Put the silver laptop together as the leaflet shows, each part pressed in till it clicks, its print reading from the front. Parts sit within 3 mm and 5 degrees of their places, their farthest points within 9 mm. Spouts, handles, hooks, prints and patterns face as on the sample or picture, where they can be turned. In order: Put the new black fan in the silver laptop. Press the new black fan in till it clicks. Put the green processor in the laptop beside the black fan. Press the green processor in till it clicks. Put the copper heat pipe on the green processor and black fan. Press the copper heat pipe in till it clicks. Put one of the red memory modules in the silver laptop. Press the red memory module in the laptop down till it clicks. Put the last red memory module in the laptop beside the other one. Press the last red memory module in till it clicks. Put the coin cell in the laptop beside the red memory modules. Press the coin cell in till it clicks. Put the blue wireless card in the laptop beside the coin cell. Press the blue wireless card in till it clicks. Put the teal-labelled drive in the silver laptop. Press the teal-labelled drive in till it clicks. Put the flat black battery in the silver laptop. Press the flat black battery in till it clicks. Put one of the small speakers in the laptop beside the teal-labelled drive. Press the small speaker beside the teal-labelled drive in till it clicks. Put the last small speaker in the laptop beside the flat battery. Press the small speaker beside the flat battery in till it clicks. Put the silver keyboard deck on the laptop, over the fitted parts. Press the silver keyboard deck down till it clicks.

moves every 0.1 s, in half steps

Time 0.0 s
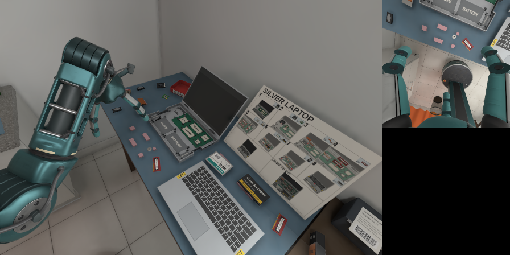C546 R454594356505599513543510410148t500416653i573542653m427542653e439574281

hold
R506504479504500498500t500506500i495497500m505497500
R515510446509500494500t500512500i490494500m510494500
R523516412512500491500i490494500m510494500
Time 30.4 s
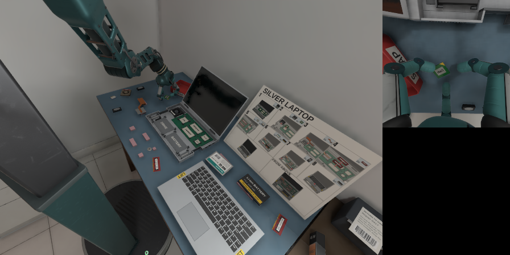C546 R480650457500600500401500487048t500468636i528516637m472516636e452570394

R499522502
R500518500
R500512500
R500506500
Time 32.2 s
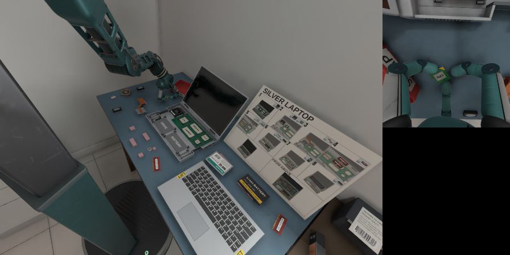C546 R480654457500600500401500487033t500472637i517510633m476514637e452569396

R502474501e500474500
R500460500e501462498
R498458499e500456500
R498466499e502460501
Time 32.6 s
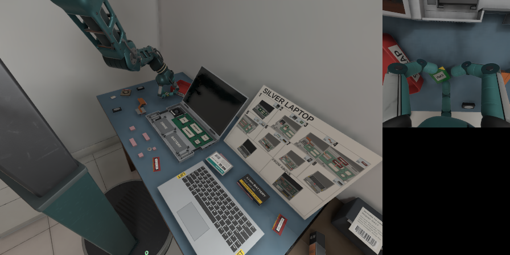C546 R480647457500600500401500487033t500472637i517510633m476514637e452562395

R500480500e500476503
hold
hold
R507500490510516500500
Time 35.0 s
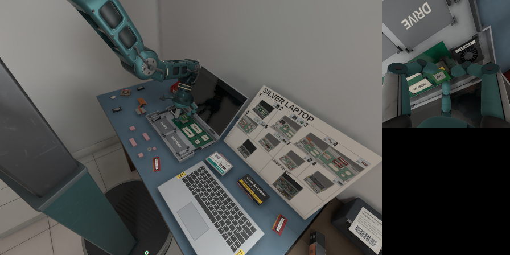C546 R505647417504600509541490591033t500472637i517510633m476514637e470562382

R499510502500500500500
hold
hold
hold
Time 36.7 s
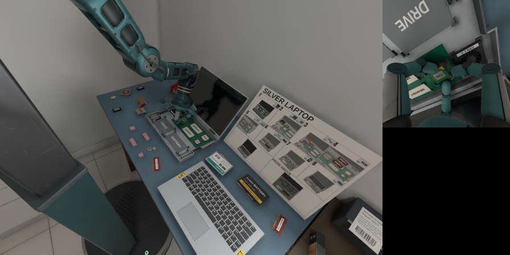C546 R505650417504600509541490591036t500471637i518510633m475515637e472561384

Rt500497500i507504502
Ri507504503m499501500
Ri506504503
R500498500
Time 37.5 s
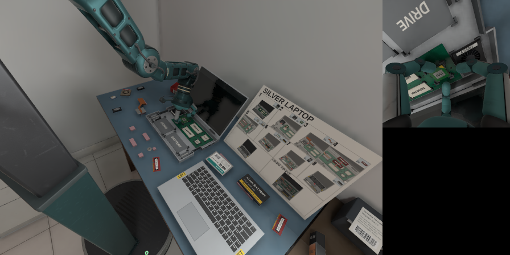C546 R505650417504600509541490591044t500469637i526515636m473516637e471561383

R504496498497486500500t500501500i498499500m503498500
R508492493496472499500t500506500i496498500m505497500
R510494493495466496500
R509498492496466495500t500505500i496498500m505497500
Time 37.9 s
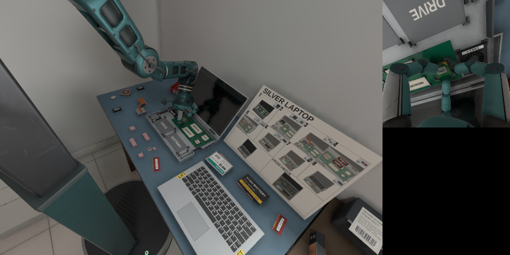C546 R507649416504600507523493597035t500475637i523513636m477513637e470561383

R510502493495464496500t500503500i496498500m505497500
R509504492495464496500t500503500i496498500m505497500
R510504493494464495500t500503500i496498500m505497500
R509506492495468496500t500503500i496498500m505497500
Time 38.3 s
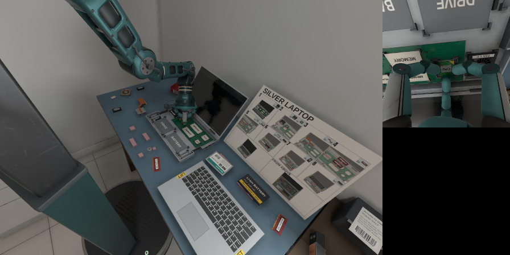C546 R509649414505600504497496600025t500478637i518511636m483510637e469562383

R505506496497480498500t500504500i496498500m505497500
R501508498500492497500t500504500i496498500m505497500
R500508500t500504499i496498500m505497499
R500508500t500504499i496498500m505497499
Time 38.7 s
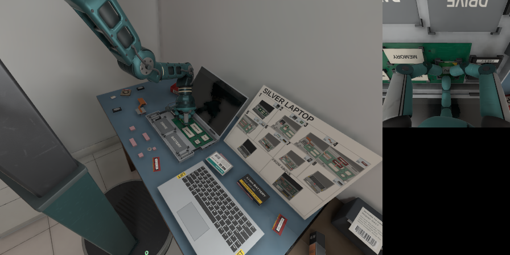C546 R509651413506600504490497599015t500483636i514508636m489506637e468562383

R499506502t500504500i496498501m503498500
R496504505t500499500i496498501
R495504506i497498501
R494504508t500501499i501500500m501500499
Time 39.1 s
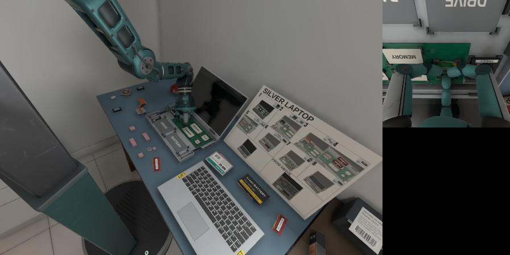C546 R509651414506600504490497599010t500482636i510506635m491505637e468562383

R492504507
hold
R494502505
R494498505
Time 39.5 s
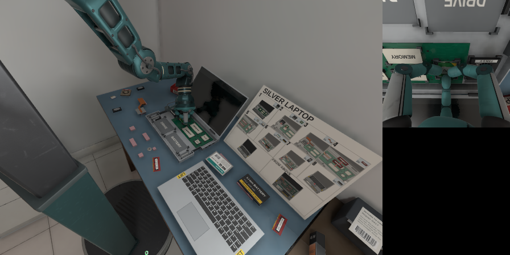C546 R509651414506600504490497599011t500481637i511506635m491505636e468562384

R495496504
R496494502t500503499
R497494500
hold
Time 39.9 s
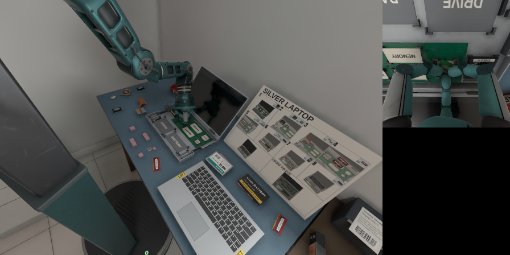C546 R508650414506600504490497599010t500483636i512507636m491505636e467563383

hold
hold
Rt500504500i498499501m500500501
Rt500505500i497498501
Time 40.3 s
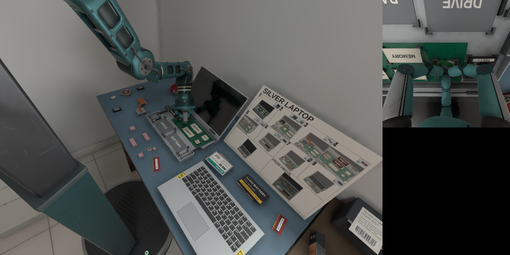C546 R508650414506600504491497599008t500486636i511507636m491505636e467562383

Rt500505500
R500498500t500499500i500500499m501500500
R500492500t500494500i504503500m497502500
R500484500t500486501i512507500m488507500
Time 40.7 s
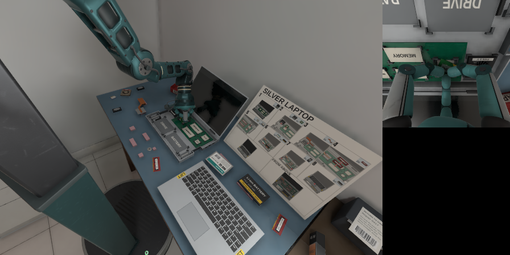C546 R508649414506600504491497600010t500485636i512507636m490506637e467563382

R500482500t500483502i516509501m483510500
R500482500t500486501i514508500m484509500
Rt500492501
R500496500
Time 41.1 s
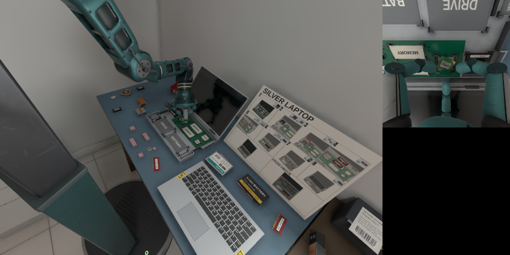C546 R508646414506600504491497600045t500469638i526515636m474515637e466563381

Rt500499500
Rt500500498
R500500500500498500500t500499498i501501500
R497500498499482502500m499500500
R495502496497466500500
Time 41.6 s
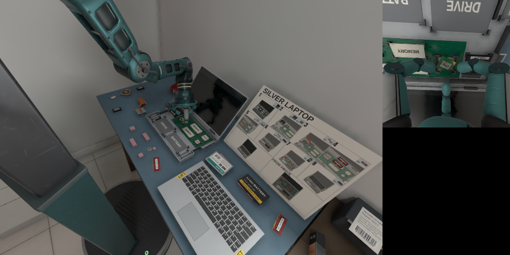C546 R508646414505600504482497598048t500467636i528516636m472516637e465564380

R491504496497456500500
R491504496496454502500
R492504494496454502500
R494502495498454503500
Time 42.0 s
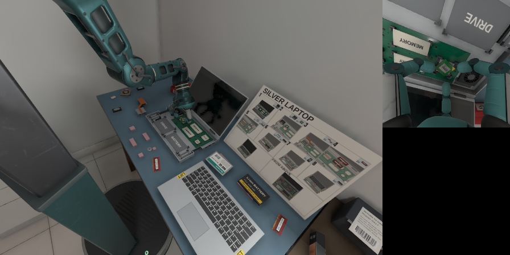C546 R506646413503600502451499587048t500467636i528516636m472516637e461566377

R492504494498454503500
R491504496497454500500
R491504496497454500500
R492502497497456500500
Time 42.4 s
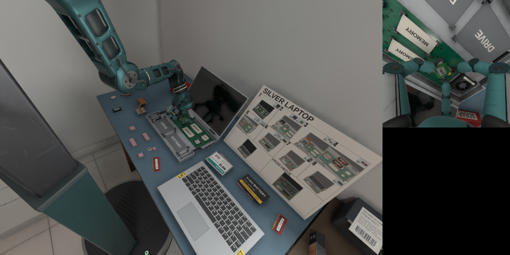C546 R504647412501600501425500566048t500467636i528516636m472516637e457568372

R495502496499472502500
R497504498
hold
R502500501500500500500
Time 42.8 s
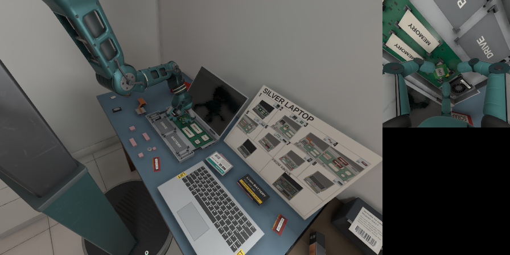C546 R504648412500600500420500560048t500467636i528516636m472516637e455569370

hold
R500500500
hold
R500506500
R500512500501502498500
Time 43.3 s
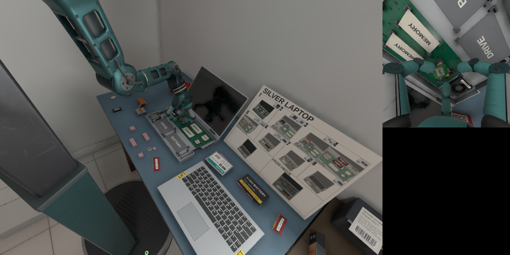C546 R504648412500600500420500559048t500467636i528516636m472516637e456569370

R502514501
R500512500
R500508500
R500508500
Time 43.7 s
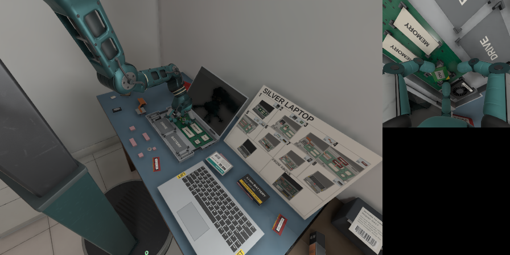C546 R504651412501600501420500560048t500467636i528516636m472516637e456568371

hold
hold
hold
Rt500505500i495497500m504498500
Rt500511500i491495500m509495500
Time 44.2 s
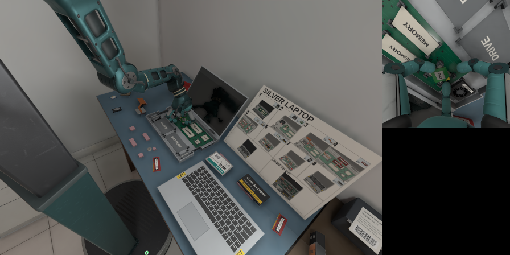C546 R504651412501600501420500560044t500470636i526515636m474515637e456568371

Rt500511500i490494500m511494500
Ri491495500m510494500
Rt500501498i500500499m504498497
Rt500503496i500500497m507496493
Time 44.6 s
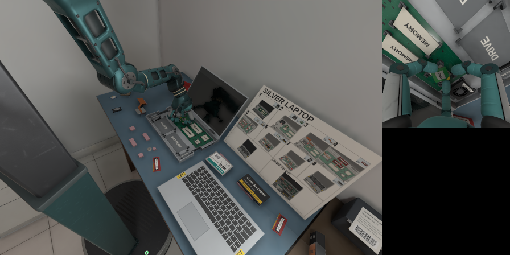C546 R504651412501600501420500560035t500472638i518511636m476514639e456568371

Rt500505495i499499496m509495492
Rm508495494
Rt500506497
hold
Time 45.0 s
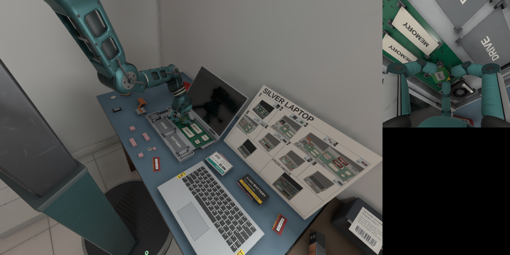C546 R504651412501600501420500560034t500472637i517510633m476514637e456568371

hold
R500494500
R500488500
R500484500
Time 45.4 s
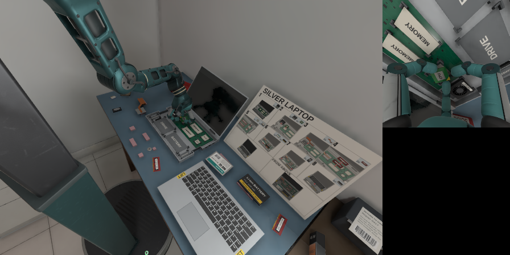C546 R504650412501600501420500560034t500472637i517510633m476514637e456568371

R500482500500498500500
R501482498499486502500
R502484497500472503500
R504490495502462504500
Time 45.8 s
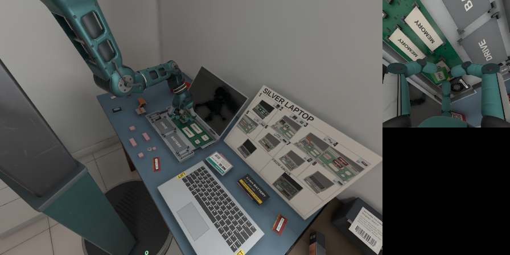C546 R504646411499600501413499549033t500472637i517510633m476514637e454569368

R504492495502456504500
R504496495500458503500
R504502495500464503500
R501512498502478501500
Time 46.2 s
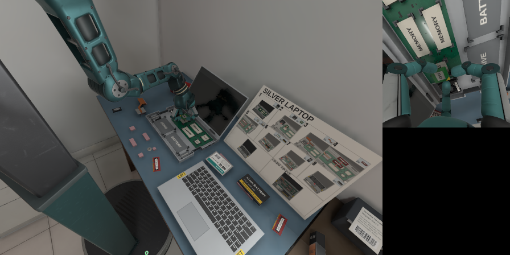C546 R505646410496600501403496523033t500472637i517510633m476514637e452570363

R500516500
R500514500
R500510500
hold
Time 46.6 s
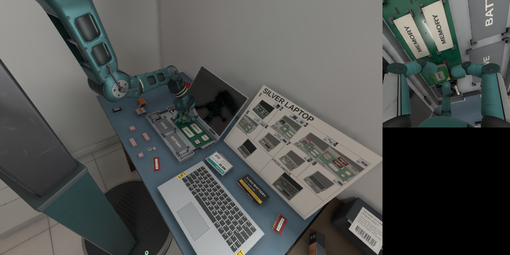C546 R505649411497600501402497522033t500472637i517510633m476514637e452570363

hold
hold
R500506500
R501510498500502500500
R501510498
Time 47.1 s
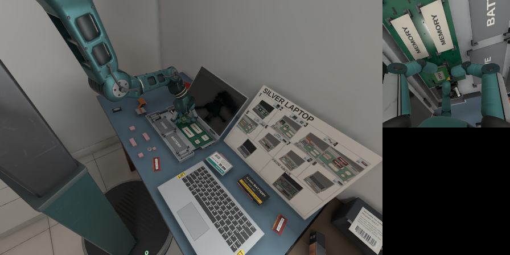C546 R505650410497600501403497522033t500472637i517510633m476514637e452570364

R500508500
R500506500
hold
hold
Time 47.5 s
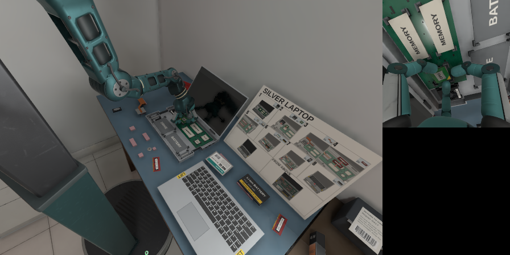C546 R505651411497600501403497522033t500472636i517510633m476514637e453570364

hold
Rt500503499m504497498
Rt500499500m501500500
Ri501501500m499500500
Rt500498500i502501500m498501500
Rt500497500i503502500m497502500
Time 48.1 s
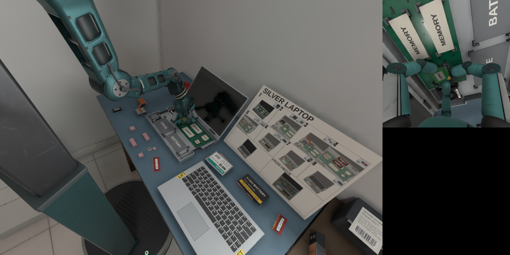C546 R505651410497600501403497522036t500471637i518510633m475514637e453570364

Rt500496500i507504501m496502500
Rt500498500i507504503m498501500
Ri506504503m499500499
R500498500i504502502
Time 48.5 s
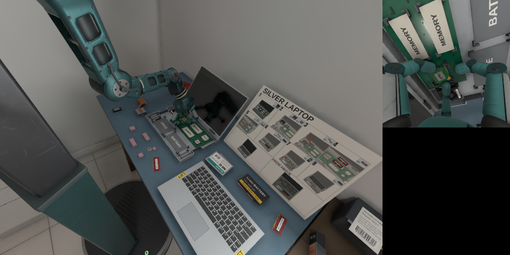C546 R505651410497600501403497523045t500468637i525514635m473516637e453570364

R500492500i503502501
R500490500i502501501
hold
hold
hold
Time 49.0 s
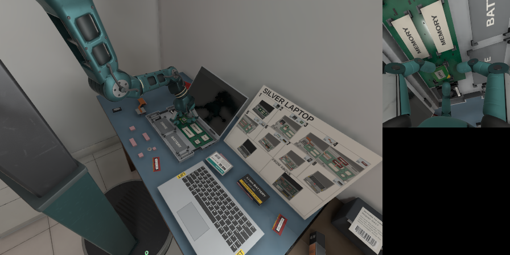C546 R505650410497600501403497523046t500468637i527516636m473516636e452570364

R499498502498508499500
R498496503498516496500
R496498505498518496500
R496500502498516496500
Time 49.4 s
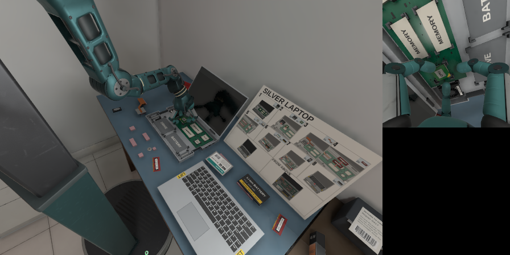C546 R505649411499600500405499531046t500468637i527516636m473516636e453570365

R499504502
R500508500
R500510500
R500510500
